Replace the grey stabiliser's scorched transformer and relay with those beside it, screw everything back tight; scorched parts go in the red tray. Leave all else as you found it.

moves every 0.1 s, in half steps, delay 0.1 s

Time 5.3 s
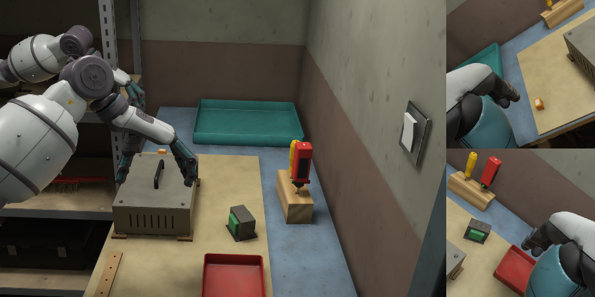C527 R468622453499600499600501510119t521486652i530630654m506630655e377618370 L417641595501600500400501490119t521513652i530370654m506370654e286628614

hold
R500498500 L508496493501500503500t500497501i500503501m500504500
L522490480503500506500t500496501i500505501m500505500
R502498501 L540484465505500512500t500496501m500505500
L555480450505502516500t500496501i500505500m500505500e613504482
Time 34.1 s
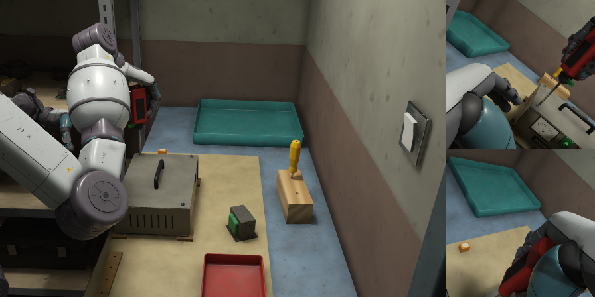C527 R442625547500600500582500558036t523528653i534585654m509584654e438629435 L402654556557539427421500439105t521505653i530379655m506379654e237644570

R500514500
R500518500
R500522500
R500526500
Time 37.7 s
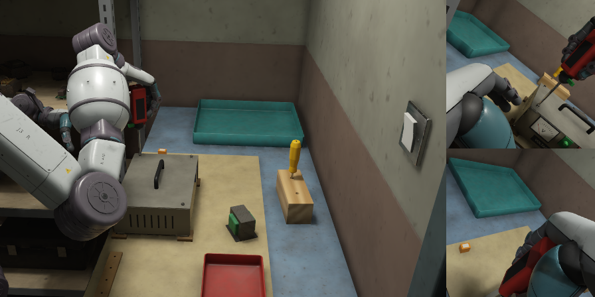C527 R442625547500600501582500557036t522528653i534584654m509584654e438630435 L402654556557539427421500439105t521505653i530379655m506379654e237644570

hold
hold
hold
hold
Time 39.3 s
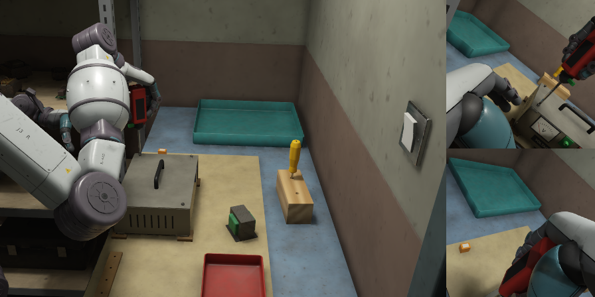C527 R442625547500600501582500557036t522528653i534584654m509584654e438630435 L402654556557539427421500439105t521505653i530379655m506379654e237644570

R500506500
R500500500
R500494500
R500488500
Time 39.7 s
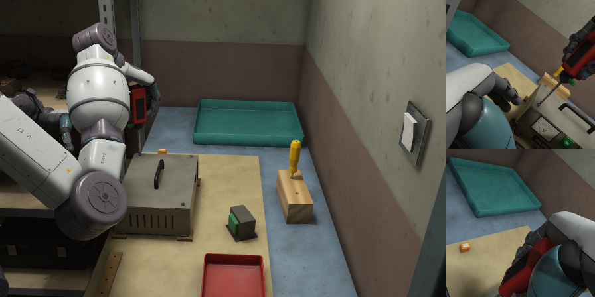C527 R442624547500600500582500557036t522528653i534584654m509584654e438630435 L402654556557539427421500439105t521505653i530379655m506379654e237644570

R498476495500498500500
R499470481500492500500
R498478449500478500500
R499492415500464500500e502468371
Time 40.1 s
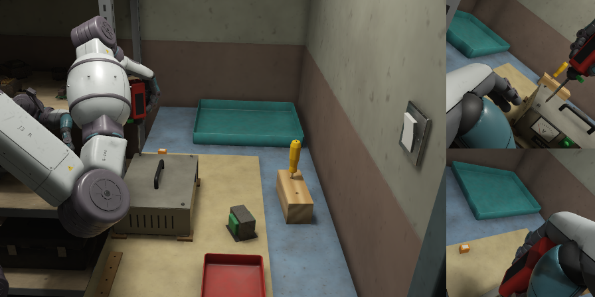C527 R442619545500600501579500561036t522528653i534584654m509584654e440628435 L402654556557539427421500439105t521505653i530379655m506379654e237644570

R500500393500456500500e492452331
R499502385500452500500
R499500390500454500500
R497502398499456502500
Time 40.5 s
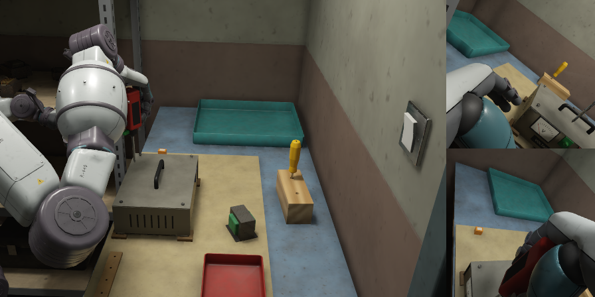C527 R442619522501600500555499584036t522528653i534584654m509584654e438618403 L402654556557539427421500439105t521505653i530379655m506379654e237644570

R498502405499458502500
R499500419501464503500
R500500434501472503500
R501500444499478502500
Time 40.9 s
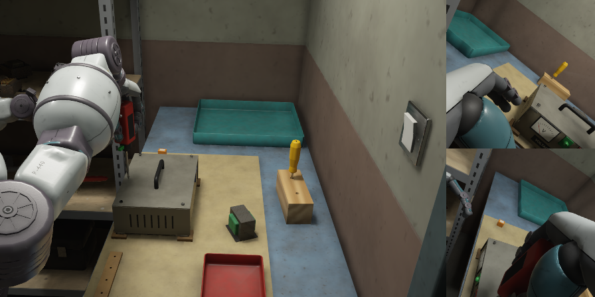C527 R441619503500600501529499596036t522528653i534584654m509584654e430597370 L402654556557539427421500439105t521505653i530379655m506379654e237644570

R501500448499478502500
R499500452500478500500
R500502459500484500500
R499500470499488502500e490420472
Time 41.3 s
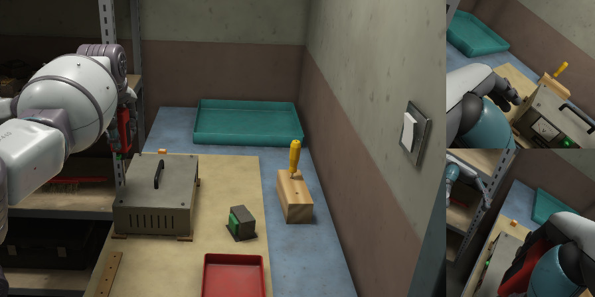C527 R441620494500600500515499599036t522528653i534584654m509584654e425574355 L402654556557539427421500439105t521505653i530379655m506379654e237644570

R499500477499488502500e487462482
R501502478500488500500
R500502475500490500500
R498502474499490502500
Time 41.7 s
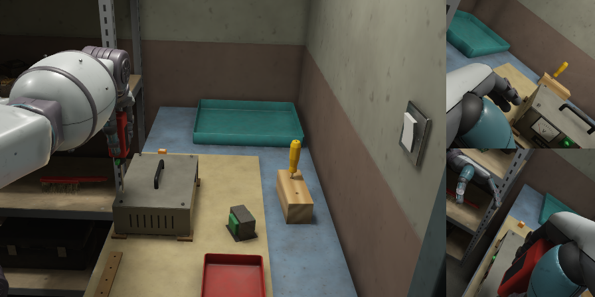C527 R441620487500600501504499600036t522528653i534584654m509584654e422564350 L402654556557539427421500439105t521505653i530379655m506379654e237644570

R499508481
R500516488498498499500
R500514496
hold
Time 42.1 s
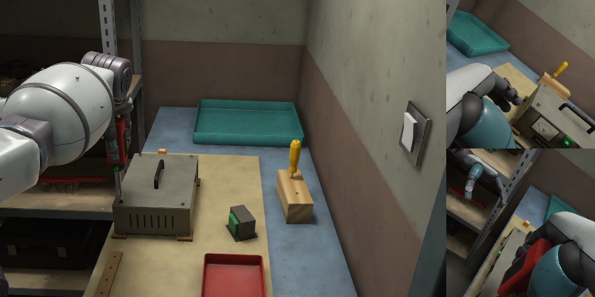C527 R441622484500600501500499600036t522528653i534584654m509584654e416572348 L402654556557539427421500439105t521505653i530379655m506379654e237644570

hold
hold
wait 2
L500498500
hold
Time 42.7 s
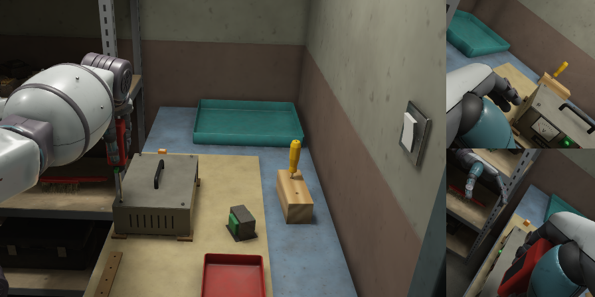C527 R441623484500600500500500600036t522528653i534584654m509584654e416572348 L402654556557539427421500439105t521505653i530379655m506379654e237644570

hold
hold
R499498502502498501500
R498498504503498504500
R498500504
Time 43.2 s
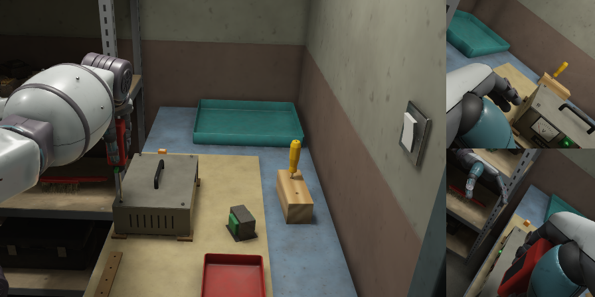C527 R441623484500600501500499600036t522528653i534584654m509584654e416572348 L402654556557539427421500439105t521505653i530379655m506379654e237644570

R499504502
R500506500
R500506500
R500506500
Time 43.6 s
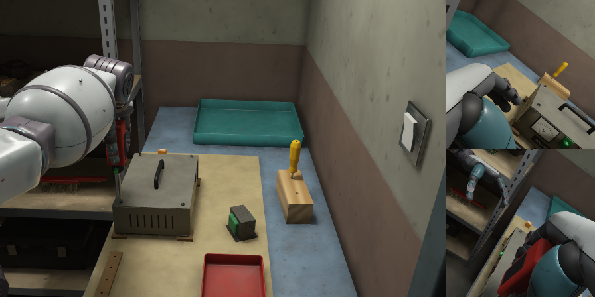C527 R441624484498600501500499600036t522528653i534584654m509584654e416572348 L402654556557539427421500439105t521505653i530379655m506379654e237644570

R500508500
R500514500
R501518498 L500500500
R501520498
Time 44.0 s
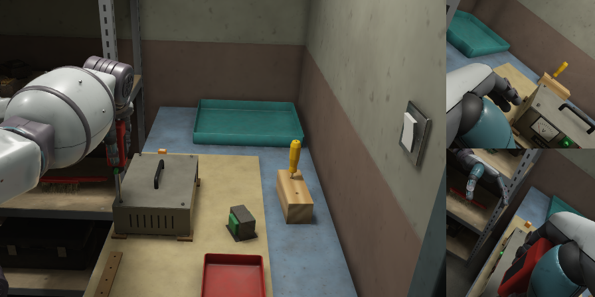C527 R441624485499600501500499600036t522528653i534584654m509584654e417572348 L402654556557539427421500439105t521505653i530379655m506379654e237644570

R501524498
hold
hold
hold
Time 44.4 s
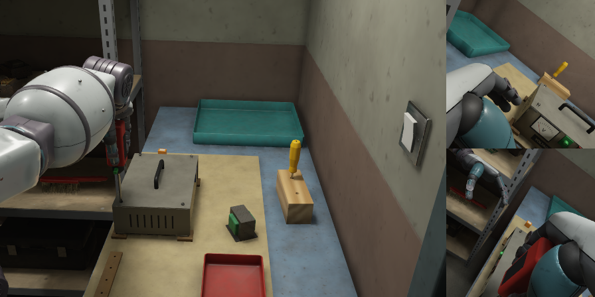C527 R440624485499600501500499600036t522528653i534584654m509584654e417572348 L402654556557539427421500439105t521505653i530379655m506379654e237644570

R503526499
hold
R502526496
hold
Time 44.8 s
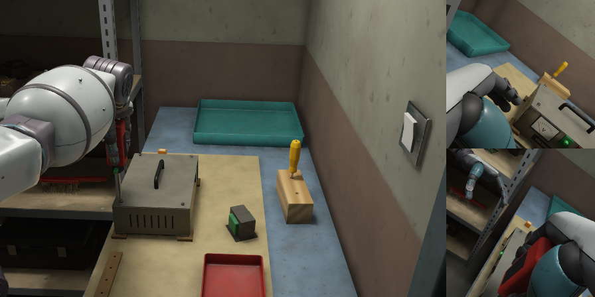C527 R440624485499600501500499600036t522528653i534584654m509584654e417571349 L402654556557539427421500439105t521505653i530379655m506379654e237644570

hold
hold
hold
hold
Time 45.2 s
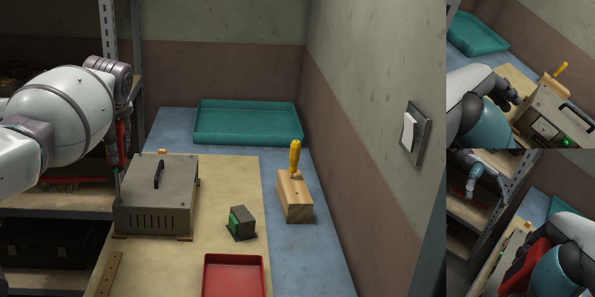C527 R440624485499600501500499600035t522528653i534584654m509584654e417571349 L402654556557539427421500439105t521505653i530379655m506379654e237644570

hold
hold
hold
R504528497
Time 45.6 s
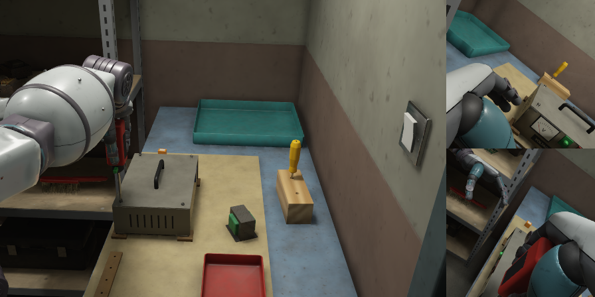C527 R440624485499600501500499600035t522528653i534584654m509584654e417571349 L402654556557539427421500439105t521505653i530379655m506379654e237644570

hold
hold
R502528496
hold
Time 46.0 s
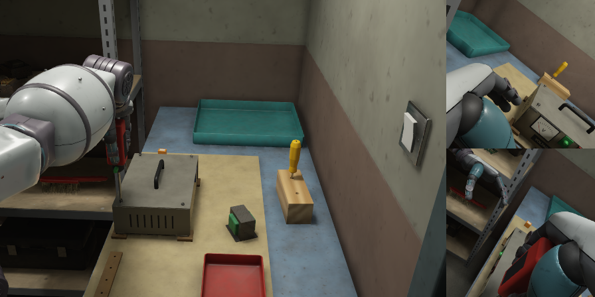C527 R441624485499600501500499600035t522528653i534584654m509584654e417571349 L402654556557539427421500439105t521505653i530379655m506379654e237644570

hold
hold
hold
hold
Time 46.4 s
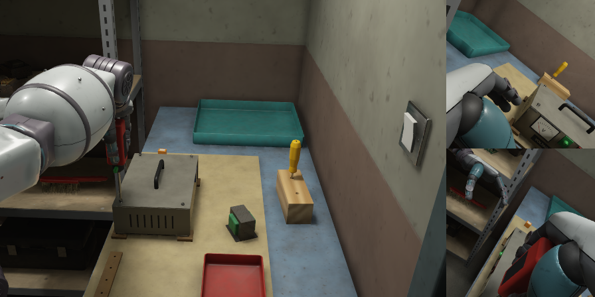C527 R440624485499600501500499600035t522528653i534584654m509584654e417571349 L402654556557539427421500439105t521505653i530379655m506379654e237644570

hold
hold
R501528498
R501524498
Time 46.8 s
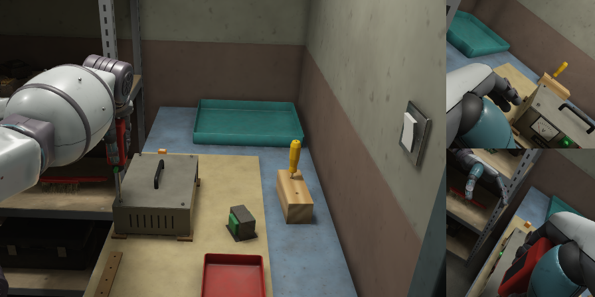C527 R441624485499600501500499600035t522528653i534584654m509584654e417571349 L402654556557539427421500439105t521505653i530379655m506379654e237644570

R502518496
R502514496
R501512498502500501500
hold
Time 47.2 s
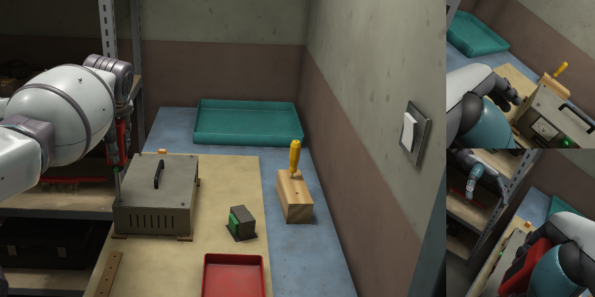C527 R441623484499600501500499600036t522528653i534584654m509584654e417572348 L402654556557539427421500439105t521505653i530379655m506379654e237644570

hold
R500512500
hold
hold
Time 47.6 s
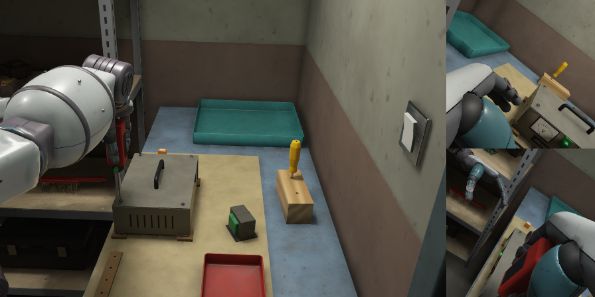C527 R441623484499600502500498600036t522528653i534584654m509584654e416572348 L402654556557539427421500439105t521505653i530379655m506379654e237644570

R501512498
hold
hold
R501506498
